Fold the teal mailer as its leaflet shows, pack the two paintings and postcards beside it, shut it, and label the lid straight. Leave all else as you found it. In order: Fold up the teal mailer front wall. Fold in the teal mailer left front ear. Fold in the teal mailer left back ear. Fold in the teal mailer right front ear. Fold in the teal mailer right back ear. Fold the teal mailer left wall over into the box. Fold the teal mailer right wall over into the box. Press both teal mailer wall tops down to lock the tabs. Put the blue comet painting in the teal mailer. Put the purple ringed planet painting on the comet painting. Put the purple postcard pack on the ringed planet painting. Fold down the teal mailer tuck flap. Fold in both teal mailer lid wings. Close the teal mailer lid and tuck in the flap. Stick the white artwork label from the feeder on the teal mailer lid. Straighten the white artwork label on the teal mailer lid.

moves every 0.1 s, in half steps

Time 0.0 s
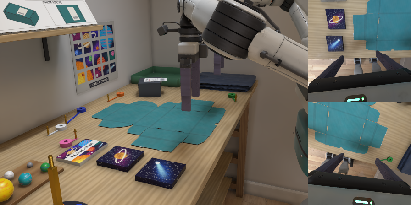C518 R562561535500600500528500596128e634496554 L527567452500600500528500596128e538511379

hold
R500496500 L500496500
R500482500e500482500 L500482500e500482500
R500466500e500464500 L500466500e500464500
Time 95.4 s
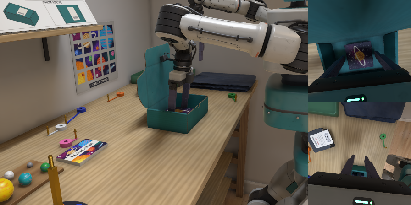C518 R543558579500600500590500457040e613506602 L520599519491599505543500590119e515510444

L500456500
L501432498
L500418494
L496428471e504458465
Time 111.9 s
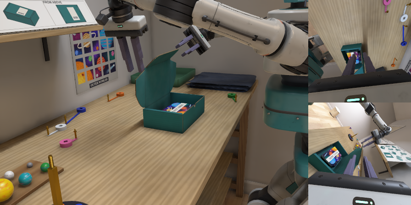C518 R525542552449520416443419515030e636527608 L485549487515595527410502543030e516499408

R508500524532458528500
R506500519537456534500
R505500517539456535500
R505502515537454534500
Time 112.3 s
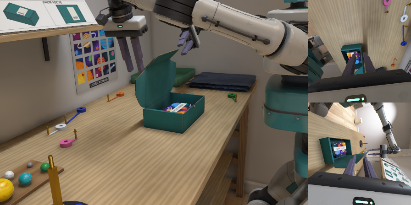C518 R527542556472534410467409475030e622525607 L485549487515595527410502543030e516499408

R505504515537454534500
R503506516539456535500
R501504515539456535500e444466478
R502506513537456534500e452468479
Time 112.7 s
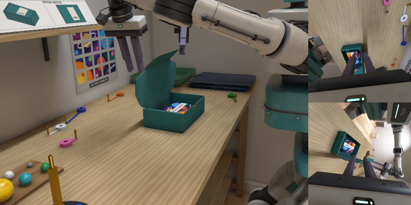C518 R527543560491555417505417444030e608520603 L485549487515595527410502543030e516498408

R500510513537456534500e459470479
R495510513537456534500
R494510511539456535500
R492510510539456535500
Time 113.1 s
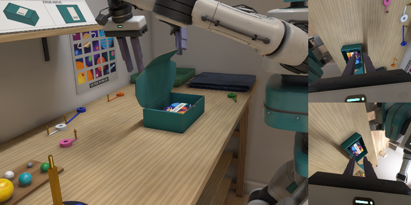C518 R527545562499576435546442432030e600514598 L485549487515595527410502543030e516498408

R492512510537456534500
R490512509537456534500
R488510509537456534500
R487508508537456534500
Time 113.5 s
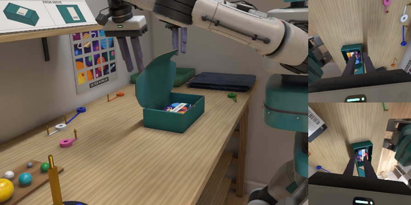C518 R524547564495591458578477442030e599510597 L485549487515595527410502543030e516498408

R485510507537456534500
R489506507527466526500
hold
R499500502501498503500
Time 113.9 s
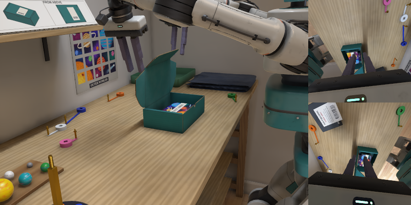C518 R522548565488595471590498457030e600508597 L485549487515595527410502543030e516498408

R500502500
hold
hold
R496516494504500506500 L501516503504498506500
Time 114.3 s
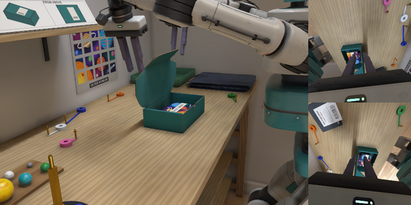C518 R522549565488595471590498457030e601508598 L485549487515595527410502543030e516498408

R489540488507500515500 L506542508507494515500
R488550485507498515500e524514515 L506552513507494515500
R489546488503498510500e512512508 L505544515506498508500
R493530491501500504500 L503530510
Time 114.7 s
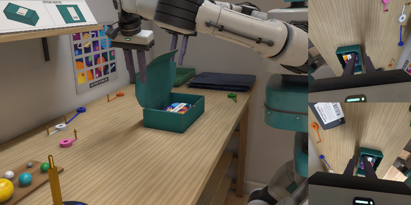C518 R520559562479595475590509458030e604511600 L486559490505595532409492540030e516502401

R497514497
L500502500
hold
R500500500500500500470 L500500500500500500470
hold
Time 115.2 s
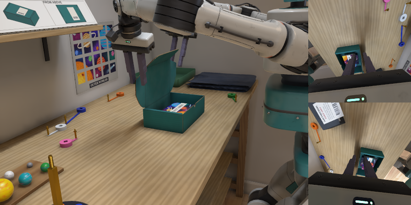C518 R520560562479595476590509458030e604512600 L486560490505595532409492540030e516502401

hold
hold
hold
hold
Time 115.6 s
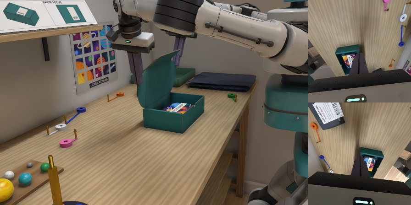C518 R520560562479595476590509458002e604512600 L486560490505595532409492540002e516502401

hold
R505498498500514500500 L504498499500488500500
R513498492497538501500 L514498496502468501500
R520496486497554503500 L521496495503452499500e518480468
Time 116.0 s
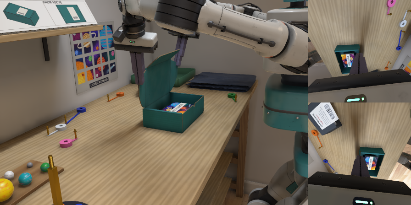C518 R522560561474594479580509441002e607512601 L488560490500594534403491525002e517502399

R521496482495558502500 L527496497503446497500e518474473
R520498480495558502500 L528498499504442499500
R519498477496558505500 L529500502506440500500
R516500474495558507500 L528500504506442500500
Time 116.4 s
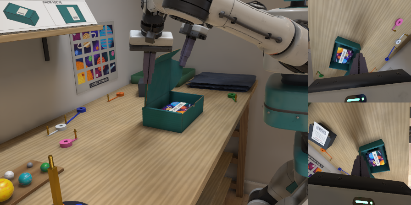C518 R526559557464593488552509415002e613510603 L493560489486593535401491486002e521496393

R511502474495558507500 L528502506508442501500
R505504474496558511500 L524506511509442503500
R502508475495558513500 L520508516513442505500e510464527
R495508477495556515500 L514510520515444505500
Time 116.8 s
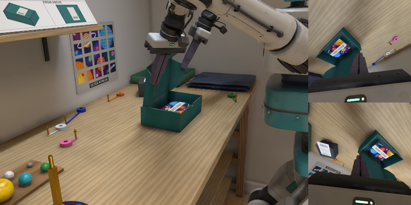C518 R527560552455589504509509401002e611507602 L499560491468589533418491444002e523490395

R488510479496554518500 L509510522516446508500
R481512483495552521500e454486475 L502512524518448510500
R478516486496546524500 L497516527521454512500
R476516489497538527500 L491518525522462514500
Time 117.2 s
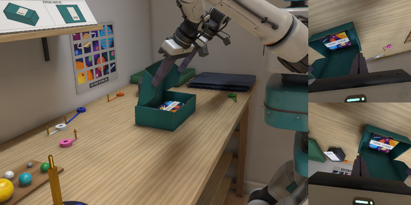C518 R523564548445580523465503406002e601505597 L499564497447580528449497414002e523484407

R477518494498530529500 L488520521522468516500
R477520500503520529500 L485522518519478519500
R476522507508512526500 L480522514516490521500
R476520508508504524500 L479522512513496522500
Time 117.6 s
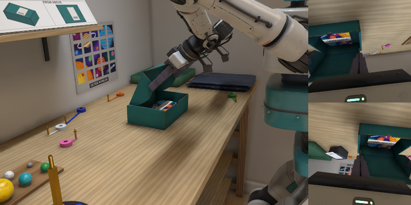C518 R518568548434567533453498412002e593509593 L496568501432567530461502408002e520487417

R478518509509502522500 L477520511510498520500
R481518510508500520500 L480520510509500518500e489522526
R484518509509498516500 L483520507507502517500e490522522
R487518506508498513500e489514494 L488522504505502515500e490524522
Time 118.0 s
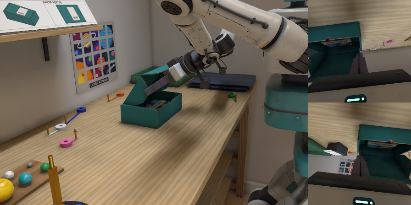C518 R514573550425555537454497411002e591514593 L492573503424555534460502408002e517492422

R492518504507500511500 L490520503505500510500
R496514501504500506500 L496514501502500507500
hold
R500500500 L500502500
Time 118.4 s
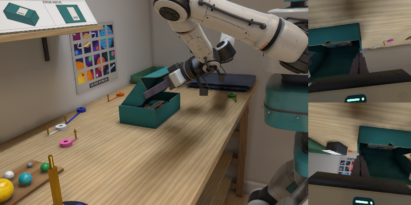C518 R513575550423551538454498411002e589516592 L491575503422551535460502408002e516496425

L500502500501500498500
hold
R500500500500500500500 L500502500500500500540
L500502500500500500540
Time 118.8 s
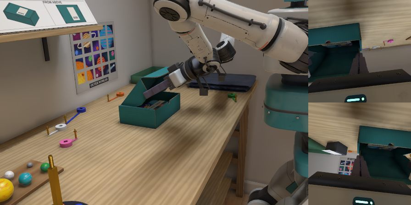C518 R513575550423551538455498411002e589516592 L491575503422551536460502409002e516496425

L500502500501500498540
L500502500501500498540
L499500502500500500540
L499498502500500500534
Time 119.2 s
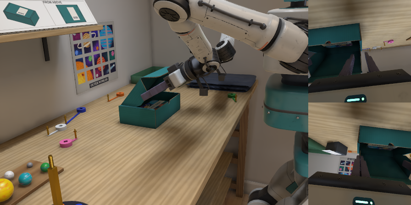C518 R513575550423551538455498411002e589516592 L491575503422552536460502409042e516496425

hold
hold
hold
hold
hold
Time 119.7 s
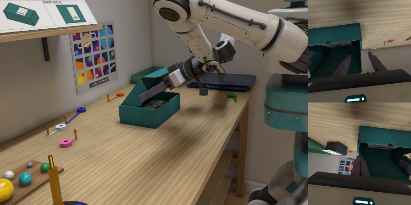C518 R513575551423551538455498411002e589516592 L491575503422552536460502409070e516496425

L512492489
L531478477499502502500
L522476455e509478457
L489486430498504499500e511488410
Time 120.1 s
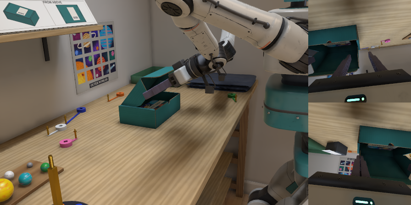C518 R513575551423551538455498411002e589516592 L495572498422551536459502409070e517493420

L473484433486516497500e516502370
L479472457468534495500e530506362
L492462480458546493500e539502384
L498458495457550495500e537496420
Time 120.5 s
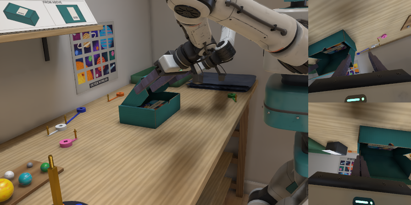C518 R513575550423551538455498411002e589516592 L490565487435563542436484425070e522493392

L499460502457552495500e534478457
L501460504455552495500e528464487
L504462512455550495500e509474510
L508466520455550495500
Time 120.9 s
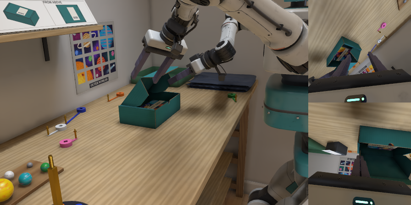C518 R513575550423551538455498411002e589516592 L491556489454579540413467463070e528488388

L512474538456552493500
L515476558456552493500
L519480572455552495500
L520482581457552495500
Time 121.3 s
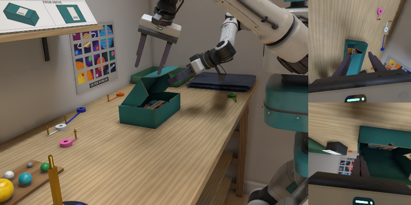C518 R513575550423551538455498411002e589516592 L494551500469591528406466505070e525482407

L523486585462546495500
L524490587465540496500
L527500584477528498500
L533512582489514500500
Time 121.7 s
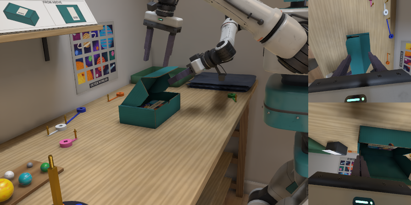C518 R513575550423551538455498411002e589516592 L500549519479597511412476540070e525483437

L522514557
L510506525
hold
hold
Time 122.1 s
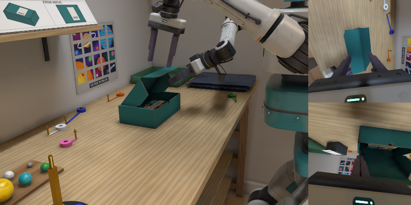C518 R513575550423551538455498411002e589516592 L503551526478597510413476542070e527484445

hold
hold
R500500500500500500511 L500508500500502500500
L500514500e501500498
L500518500500502500500e499500497
